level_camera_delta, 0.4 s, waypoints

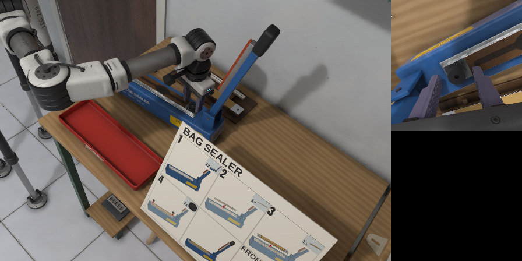R 65 803 691, 1 100 0, -65 1 76, 46. Base. Camera 1725, 7 81 59, 100 -9 0

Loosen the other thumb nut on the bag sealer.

R500511501500501500500 B500500500
